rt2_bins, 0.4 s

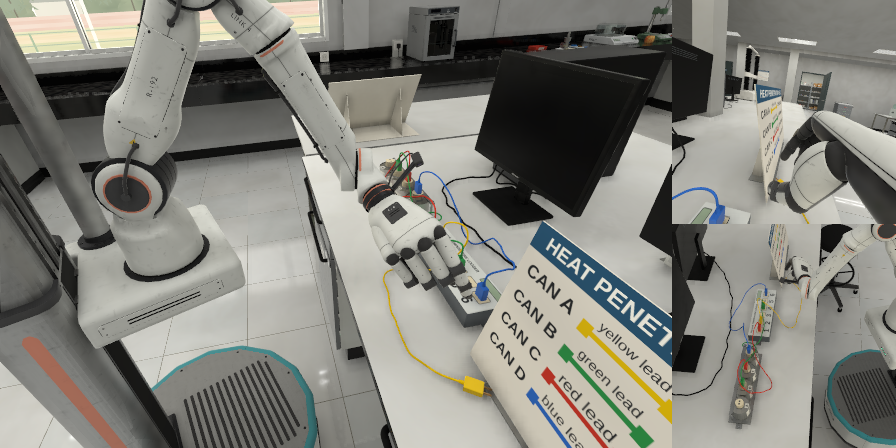R 480 -408 151, 30 -56 -78, -43 -80 41, 24, tips 22 35 177, 22 99 178, 9 61 105, -14 57 94, -30 56 84. Camera 75 -687 590, 42 71 -56, 85 -53 -4

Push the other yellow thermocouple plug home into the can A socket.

0 104 105 103 170 92 45 209 128 128 128 128 128 128 128 128 128 128 128 128 128 128 128
